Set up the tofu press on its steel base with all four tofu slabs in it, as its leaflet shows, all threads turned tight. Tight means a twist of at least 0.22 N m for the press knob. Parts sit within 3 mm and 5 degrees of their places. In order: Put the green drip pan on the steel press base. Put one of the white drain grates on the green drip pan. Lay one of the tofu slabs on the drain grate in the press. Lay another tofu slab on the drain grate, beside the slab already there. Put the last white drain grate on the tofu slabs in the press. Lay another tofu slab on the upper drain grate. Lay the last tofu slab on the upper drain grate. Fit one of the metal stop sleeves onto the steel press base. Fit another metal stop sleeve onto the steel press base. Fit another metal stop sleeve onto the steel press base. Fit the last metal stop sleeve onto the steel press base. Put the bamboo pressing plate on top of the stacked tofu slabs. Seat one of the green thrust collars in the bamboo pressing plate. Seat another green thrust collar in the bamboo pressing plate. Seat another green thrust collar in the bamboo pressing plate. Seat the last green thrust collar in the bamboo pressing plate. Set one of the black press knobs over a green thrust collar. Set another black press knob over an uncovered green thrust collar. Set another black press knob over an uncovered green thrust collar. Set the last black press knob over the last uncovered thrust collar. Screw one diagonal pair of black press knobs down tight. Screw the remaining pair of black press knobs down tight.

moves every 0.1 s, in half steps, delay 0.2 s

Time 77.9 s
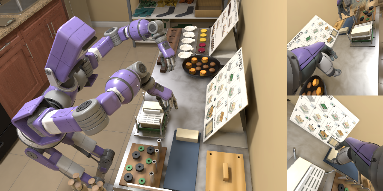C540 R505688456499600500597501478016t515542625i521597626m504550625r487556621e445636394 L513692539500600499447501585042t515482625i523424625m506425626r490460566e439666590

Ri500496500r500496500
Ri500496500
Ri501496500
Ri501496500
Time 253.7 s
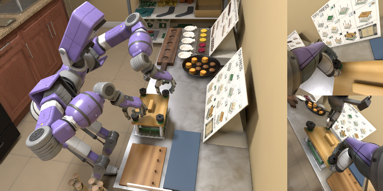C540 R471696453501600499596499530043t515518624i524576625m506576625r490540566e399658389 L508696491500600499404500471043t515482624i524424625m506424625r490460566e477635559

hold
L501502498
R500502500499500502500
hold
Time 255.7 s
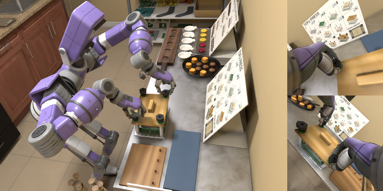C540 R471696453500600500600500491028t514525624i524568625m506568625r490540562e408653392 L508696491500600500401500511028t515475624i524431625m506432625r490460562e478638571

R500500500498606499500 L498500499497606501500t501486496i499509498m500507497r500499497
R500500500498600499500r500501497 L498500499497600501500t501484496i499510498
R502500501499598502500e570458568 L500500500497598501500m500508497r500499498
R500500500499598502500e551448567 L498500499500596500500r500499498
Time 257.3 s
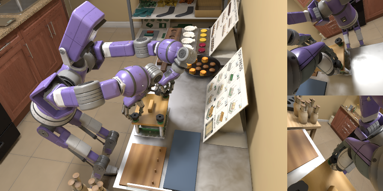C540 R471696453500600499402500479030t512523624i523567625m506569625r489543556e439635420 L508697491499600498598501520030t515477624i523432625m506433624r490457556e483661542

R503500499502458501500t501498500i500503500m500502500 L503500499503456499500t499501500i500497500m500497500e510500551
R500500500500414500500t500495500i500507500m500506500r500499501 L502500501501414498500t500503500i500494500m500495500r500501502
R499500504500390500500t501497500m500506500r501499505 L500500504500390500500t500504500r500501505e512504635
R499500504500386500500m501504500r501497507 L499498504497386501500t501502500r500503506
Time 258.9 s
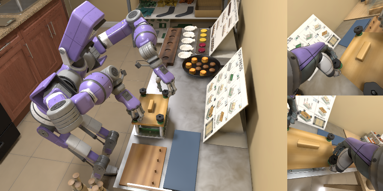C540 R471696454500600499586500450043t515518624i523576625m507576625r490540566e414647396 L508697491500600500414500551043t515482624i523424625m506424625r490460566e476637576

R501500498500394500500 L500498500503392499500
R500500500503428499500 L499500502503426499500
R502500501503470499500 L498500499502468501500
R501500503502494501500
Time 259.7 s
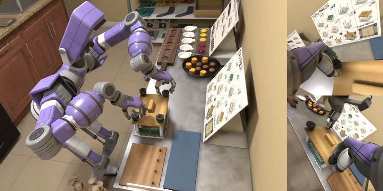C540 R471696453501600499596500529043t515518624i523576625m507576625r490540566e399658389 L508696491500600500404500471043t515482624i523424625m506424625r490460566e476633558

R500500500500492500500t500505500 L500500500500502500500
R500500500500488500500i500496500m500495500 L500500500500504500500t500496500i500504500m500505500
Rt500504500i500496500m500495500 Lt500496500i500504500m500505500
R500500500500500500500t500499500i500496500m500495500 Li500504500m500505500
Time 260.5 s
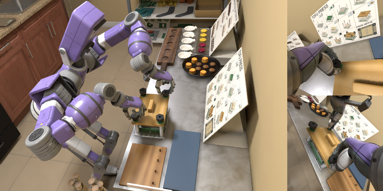C540 R471696453501600499594500533032t515521624i524569625m507568626r490540566e398658389 L508696491500600500404500473031t515477624i524430626m506431625r490460566e476633558

R500502500499568502500t502517496i499492498m499491497r500500497 L501500498500560500500t501482496i499509498m500509497r500500497
R500502500499596502500t502518495i499490497m499489496r500500497 L501500498500586500500t501483496i499510498m500510497r500500497e503520581
R502500501500610500500i499489497 L500500500500602500500r500500497
R502500501501610498500r500500497 L500500500500606500500r500500497e499538585
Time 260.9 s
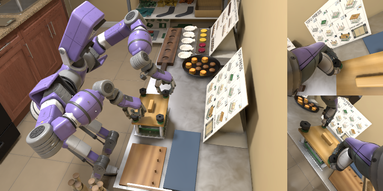C540 R471696453500600499600500498029t515525624i524569625m506568625r490540562e406653392 L508697491500600500400500504028t515475624i523431625m506432625r490460563e477635569

R500500500498606499500i499491498r500501497e599448564 L498500499499606502500r500500497
R500500500498602499500 L498500499497602501500
R500500500498596499500e576466564 L498500499497596501500r500499498
R501500498499594502500t504520495m500492497r500501498e559462564 L499500497500594500500
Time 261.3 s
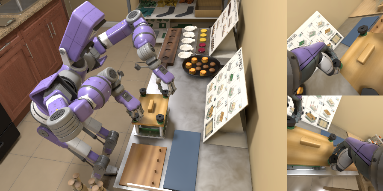C540 R471696453500600500571500429028t514524624i524567625m506567625r490541558e425643403 L508696491500600501430499571028t515475624i523431625m506432625r490460559e477644583

R503500499499596502500e544450564 L499500497500596500500
R501500498500600500500e534456561 L498500499500598500500t502484496i499508498r500499499
R501500498500604500500 L498500499500602500500t502485496m500508497
R501500498500608500500t505519496i498493499r500501499e531498536 L498500499500608500500r500499499
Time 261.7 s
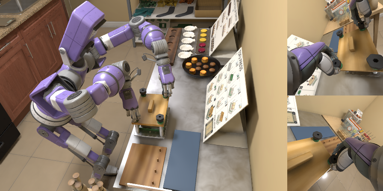C540 R471696453500600500510500401028t513523624i524567625m506567625r490542556e434635416 L508696491500600500490500599028t515475624i523431625m506432625r490459557e481654582

R501500498500610500500 L498500499500610500500r500499499
R501500498500610500500t506518496m500493498e516504515 L498500499500612500500
R501502498502612501500t506517496i499494498 L498500499501612498500
R503502499502610501500t506516496i500495498m500494498 L498500499503612499500
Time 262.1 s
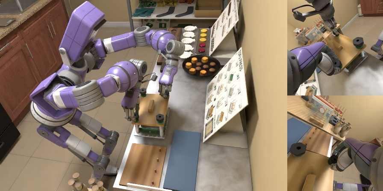C540 R471696453501600499438500421028t513523624i523567625m506567625r490543555e439635421 L509697491500600499561501579028t515475624i523431625m506432625r490457556e485661563

R503500499502588501500t503508499i500497499m500497499e494506489 L497500501503588499500t501492498i500504499m500504499
R501500496502550501500t500499500i500499500m500499500 L497500501503548499500t500499500i500499500m500499500
R501500498501520498500t500498500i499500500m500500499 L499500502503518497500t499500500
R502500501501508498500t500498500i499501500m500501499 L499500502503506497500t499500500i500497500m500497500
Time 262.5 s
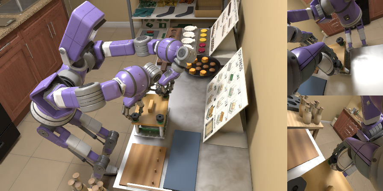C540 R471696453500600499403500477029t512524624i524568625m505568625r490543555e439636420 L508697491499600498597501522029t515477624i523432625m507433625r490457556e483661542

R502502501502480501500t500498500i500502500m500501500 L500500500503480499500t500501500i500497500m500497500e506492524
R500502500502434501500t500497500i500503500m500502500 L502502501503434499500t500501500i500497500m500497500
R499500502500400500500t501495500i500507500m500506500r500498504e508492514 L503500503503400499500t500503500i500495500m500494500r500501504
R501498503500388500500t502497500i500506500m501506500r500497506 L500498504500386500500t500504500r500502506
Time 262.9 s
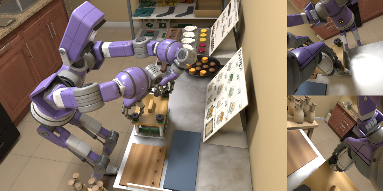C540 R471697453500600499404500471034t512521624i523569625m505570625r490543555e439636420 L508697490500600500596500529035t515480624i523429625m507429625r490457556e484660548

R499498502499386502500t502499500m501504500r500497507 L499498502498384499500t500502500r500502507
R498502499499386502500t502500500r500499506e482494485 L500502500498384499500r500501505e482484618
R500500500500392500500r500500504 L500498500497390501500r500500504
R500500500500394500500r500501503 L500498500496392500500e470450576
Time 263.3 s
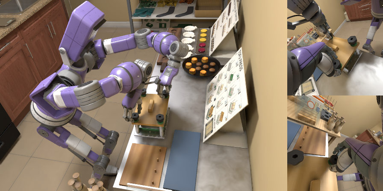C540 R471697453500600500454500411043t514518624i523576625m506576625r490540562e438635420 L508697491501600501547499588043t515483624i523424625m507424625r490460563e483659574

R498500499500402500500e458502458 L500498500496400499500
R498500499500406500500r500500501 L500500500498404499500
R500498500500410500500 L498498499498408499500
R500502500500410500500 L498502499500408500500e489456485
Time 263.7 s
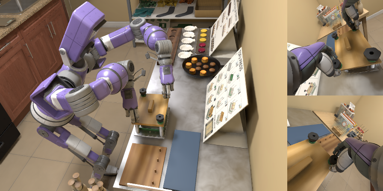C540 R471697453500600499528499404043t515517624i523576625m506576625r490541566e430635411 L508697491500600501473499596043t515482624i523424625m507424625r490459566e478647584

R500500500500404500500e431554430 L501498498500402500500e500472468
R498500499502398501500e421580427 L503498499501398498500
R499500497502394501500 L501498498501394498500
R500502496500390500500 L501500498501388498500
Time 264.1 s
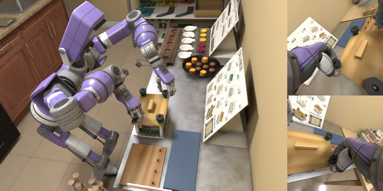C540 R471696454500600499581499442043t515517624i523576625m506576625r490540566e417645398 L508697491499600500419499559043t515482624i523424625m507424625r490459566e477639578

R501500498500392500500 L501500498501390498500e499472399
R503500499502408501500 L500500500503406499500
R503498499503448499500 L499498502503446499500
R500500500503482499500
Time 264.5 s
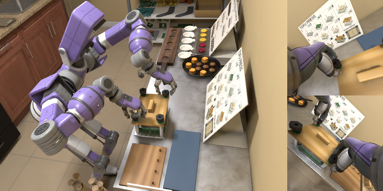C540 R471696453500600498599500515043t515517624i523576625m506576625r490540566e400657390 L508697491500600499401500486043t515482624i523424625m507424625r490459566e477634560

L501500503500498500500
L500500500
R501500498
R501500498502498501500t500504500i501496500m500496500 Lt500495500i500504500m500504500
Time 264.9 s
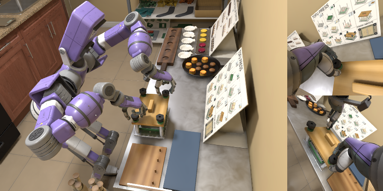C540 R471696453501600499595499530043t515517624i523576625m506576625r490540566e399658389 L508697491500600500404500471043t515482624i523424625m507424625r490459566e476633558

R500500500500488500500t500505500i501495500m500495500 L500500500500502500500i500510500m500505500
R500500500499482502500t500505500i500495500m500495500 Lt500495500i500504500m500505500
Rt500504500i500495500m500495500 L500500500500502500500t500496500i500505500m500505500
R500500500500500500500t500504500i500495500m500495500 L500500500500504500500t500496500i500499500m500505500
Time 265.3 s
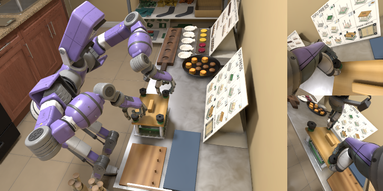C540 R471697453501600499594500535036t515521624i524572625m506572625r490540566e398658389 L508697491500600500404500472034t515478624i524430625m507428625r490459566e476633558

R500500500500506500500t500501500i500499500 L500500500500506500500t500499500i500501500m500501500
R500500500500508500500t501505499i499497499m500498499r500500499 L500500500500508500500t501492498i500504499m500503499r500500499
R500500500500516500500t501513497i499494498m500495498r500500497 L500500500500514500500t501487497i499507499m500505498r500500497
R498500499500534500500t502514497 L500500500500530500500
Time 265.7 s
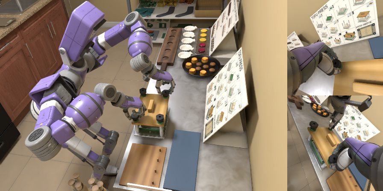C540 R471696453500600499594500535031t515523625i524570626m506569626r490540566e398658389 L508697491500600500403500475032t515477625i524430626m507430626r490459566e477634559

R499500502500566500500t502512497r500500497e532474510 L500500500500552500500t501487497i499507499m500507498r500500497e500504549
R499502502500594500500t502512497i499492498m500494498r500500497 L500500500500574500500r500500497
R502500501500606500500t502513497i499491498m500493498 L500500500500592500500
R502500501500608500500t503516496m499492497r500500497e600444552 L500500500499604502500r500500497e499538585
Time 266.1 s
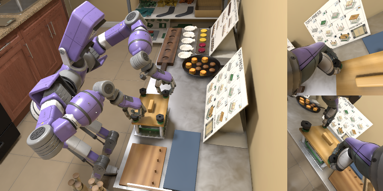C540 R471697453500600500600500502029t514525624i524569625m506568625r490540562e405654391 L508697491500600500400500502029t515475624i523431626m507431625r490459562e477635568

R502500501498606499500t504518495i498491498 L500500500499604502500
R500500500498604499500t505519495r500501497 L498500499500604500500t501485497i499508498r500499497
R502500501498598499500m500493498e577458566 L498500499500598500500t501484496i499509498m499508497
R503500499497596501500r500501498e560452566 L500500500500594500500t501484496r500499498
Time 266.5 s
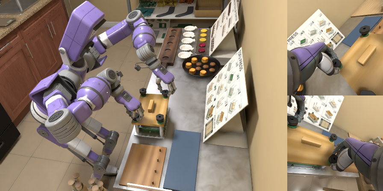C540 R471697453500600500573500432028t514524624i524568625m506567625r490540559e424644402 L508697491500600500427500568029t515475624i523431626m507431625r490459559e477644583

R503500499499598502500e547446568 L500500500500596500500r500499499
R503500499500598500500e537460559 L500502500500598500500t501485496
R503500499500602500500r500501499 L499502497500604500500t501486497i500508498m500507498r500499499
R503500499499606502500e531496536 L498500499500608500500
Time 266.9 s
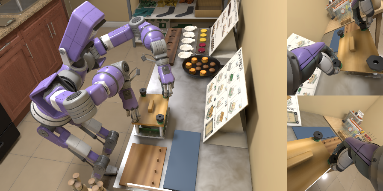C540 R471697453500600500513500401028t514524624i524567625m506567625r490542557e434635415 L508697491500600500487500599028t515475624i523431626m506431625r490458556e481655582

R503500497499610502500 L500500500500612500500
R501500496500612500500 L498502499500612500500
R501500496500614500500e507508503 L499502497500612500500t501487497
R501500496500610500500 L499502497503610499500i499506499m501506498
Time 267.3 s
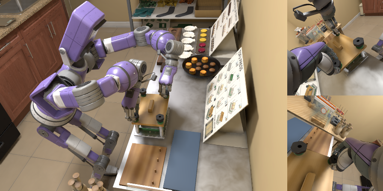C540 R471697454500600499440500420028t513524624i523567625m506567625r490542556e440636421 L508697491500600499560500580028t514475624i524431626m506431625r490457556e485662564

R501500496500594500500t504511498i499496499m500496499 L498500499503592499500t501493498i499503499m500503499
R501500496503554499500t500501500i500499500m500499500 L498500499503554499500t500499500i500501500m499500500
R501500498503522499500t501499500i500501500m500501500 L500500500503520497500t499500500i500499500m499498500
Rt501498500i500502500 L500500500503506497500t499500500i500498500m500497500e497486490
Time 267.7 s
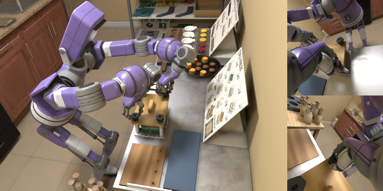C540 R471697453500600499403500477029t511524624i523568625m506568625r490542556e439637419 L508697491499600499597502523030t515477625i524432625m506432625r490457556e483661542

R501502498502484501500t501498500i500502500m500502500e502496505 L500500500503484497500t499500500i500497500m500497500
R501500498500440500500t501497500i500503500m500502500 L502500501501440498500t499501500i500496500m500497500
R501498503500404500500t502495500i500505500m500507500r500499503 L501500503500402500500t500505499i500494500m500495500r500501503
R500500504499388502500t502497500i500505500m500505500r500498506e503492510 L500502504500386500500m501495500r500503506
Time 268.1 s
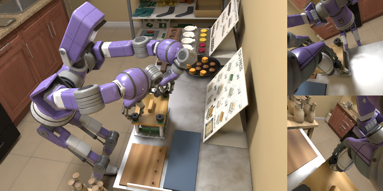C540 R471697453500600500404500472034t512521624i523570625m506570625r490542556e439636420 L508697490500600500596500527035t515479625i524429625m505429625r490457556e484659548

R499500502500388500500r500498506e490482503 L499500502500386500500t501503500m501497500r500502508
R498500499500386500500t501500500m501501500r500499506e475468497 L500498500498384499500
R498500499500390500500r500500504 L500498500498388499500t500499500r500500504
R500500500498394499500r500500503e465492469 L500498500496394499500e473458575
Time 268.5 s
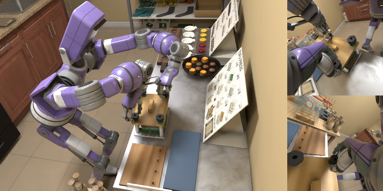C540 R471697453500600500452500412042t514518624i524575625m506575625r490540562e437633420 L508697491500600501548499588044t515483624i524424625m506424625r490460563e483659573

R500500500500400500500 L501500498496398499500r500500502e471440553
R498500499500408500500e458518449 L500500500498406499500r500500501
R498500499500410500500 L500498500498408499500
R500500500500408500500 L498500499498408499500e487454489
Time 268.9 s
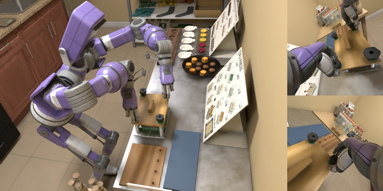C540 R471697453500600500526500403043t514518624i524575625m507576626r490540566e429633412 L508697491500600501475499597043t515482624i524424625m506424625r490459566e478648584

R500500500499404502500e435560430 L499500497498404499500e500474472
R500500500500402500500e431586428 L501500498500400500500
R501502498502398501500 L501498498500394500500
R500502496502392501500 L501498498501390498500
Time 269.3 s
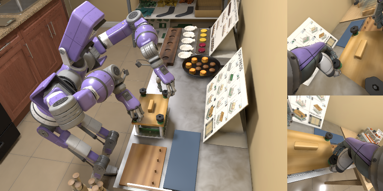C540 R471697454500600499581499441043t514518624i524575625m507576626r490540566e417645398 L508697491499600500420500560043t515482624i524424625m506424625r490459566e477640579

R499500497500390500500 L500498500501390498500e499470399
R501500498501404498500 L500500500503404499500
R503498499503444499500 L500500500503442499500
hold
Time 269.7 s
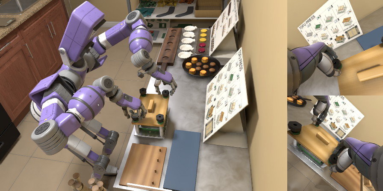C540 R471697453500600498599500514043t514518624i524575625m507576626r490540566e400657390 L508697491500600499401500487043t515482624i524424625m506424625r490460566e477634561

hold
hold
hold
R500502500502480501500 L500500500500496500500
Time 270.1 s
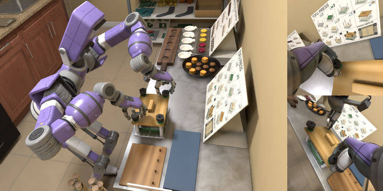C540 R471697453501600499596500529043t514518624i524575625m507576626r490540566e399658389 L508697491500600500404500471043t515482624i524424625m506424625r490460566e477634558

R500500500500464500500t501502500i500498500m500497500 L502500501500494500500t500498500i500503500m500503500
R501500498500472500500t501504500i500496500m500495500 L500500500500500500500t500495500i500505500m500505500
R500500500500492500500t501504500i500496500m500495500 L500500500500508500500i500505500m500505500
Rt500504500i500496500m500495500 L500500500500508500500t500496500i500505500m500505500
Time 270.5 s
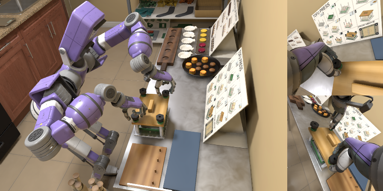C540 R471697453501600499590500544041t515519624i523574625m507574625r490540566e397659389 L508697491500600500405500468040t515481624i524425625m506426625r490459566e477634557

R499500502500504500500t500503500i500496500m500495500 Lt500496500i500505500m500505500
R500500500500504500500t500503500i500496500
R500500500500508500500t500499500i501500500m500499499 L500500500500502500500t500498500i500502500m500502500
R500500500500514500500t501506499i500498499m500496498r500500499 L498500499500510500500t501491498i499505499m500504498r500500498
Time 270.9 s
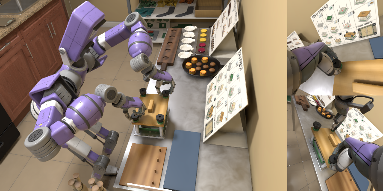C540 R471697453501600500590500543032t515522624i524570625m507569626r490540566e398659389 L508697491501600500404500472031t515477624i524431626m506431626r490460566e477634558

R500500500500526500500t501514497i499494498m499493497r500500497 L498500499500522500500t501484496i499508498m500507497r500500497
R498500499499556502500t502518496i498492498m499491497 L498500499500542500500t501482495i499510497m500509496e498500538
R498500499500588500500r500500497 L500500500500560500500t501482496i499511497m500510497r500500497
R500500500500608500500t502517496i499491498m500490497r500500497e575452529 L500500500499584502500r500500497
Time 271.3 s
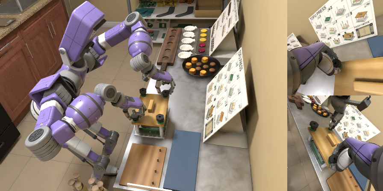C540 R471697453500600500595500530029t515524624i524569625m506568625r490540564e400658390 L508697491501600500401501483029t515475624i524431626m506432625r490459564e477635562

R502500501500614500500 L500500500499602502500
R502500501498610499500r500500497 L498500499500606500500t502483496r500500497e499538579
R500500500498606499500m500492497 L498500499500606500500t502485496i499509498m500509497
R500500500498600499500r500501497e586458566 L498500499500600500500t502487496m500508497r500499497
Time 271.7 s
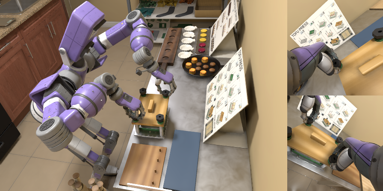C540 R471697453500600500590500456028t514524624i524568625m506567625r490540560e417648398 L508697491500600500410500544028t515475624i524431625m506432625r490459560e477640579

R502500501500598500500e568448569 L498500499497598501500t502487497
R502500501500598500500e553448568 L498500499497598501500t501488497r500499498
R501500498499598502500t504518496i499493499r500501499e542456563 L498500499500598500500t502486497r500499499
R501500498499602502500e538466558 L498500499500600500500
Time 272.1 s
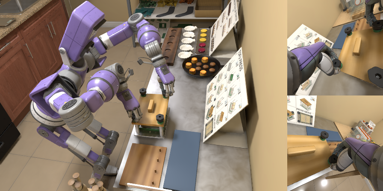C540 R471697453501600500539500408028t513524624i524567625m507567625r490541557e431638410 L508697491500600500461500592028t515475624i524431625m506432625r490458557e479651585

R503500499500606500500e529468552 L498500499502606501500
R503500499500612500500t505518496i499494499m499492498r500501499 L498500499502612501500
R501500498500614500500e518498524 L498500499500614500500
R501500498502614501500t506516496i499495498m500493498 L498500499500614500500
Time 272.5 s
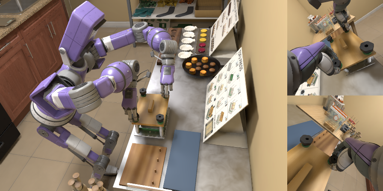C540 R471697453501600499467500406029t513523624i524567625m507567625r490542556e438633421 L509697491500600500533500594028t515475624i524432625m506432625r490458556e484660572

R501500498502616501500t506515497 L497500501501614498500
R503500497502608501500t504511498i500497499m500495498 L497500501503606499500t501490498i499506499m500505499
R503500497500572500500t501504499i500499500m500498499 L497500501503570499500t500496500i500502500m500502500
R501500498501530498500t499499500i500500501m499500500 L497500501504530500500t500500499i500499500m500499500
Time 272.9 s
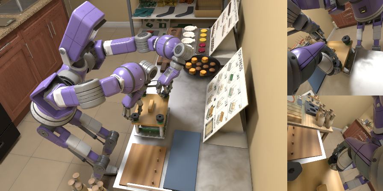C540 R471697454500600499409500460029t514523624i523568625m506568626r490543556e439635421 L508697491500600498591501540028t515476624i524432625m506433625r490458556e484661547

R500500500503510499500t500498500i500501500m499500500 L501500503503510499500t500500499i500498500m500497500
R501500498502498501500t500498500i500502500m500501500 L502500501503498499500t500500499i500497500m500497500e498490499
R501502498502458501500t500498500i500503500m500502500 L503500499503458497500t500501500i500496500m500497500e507494554
R501502503500414500500t501495500i500506500m500506499r500499502 L502500501503414497500t500504500i500494500m500494500r500501501
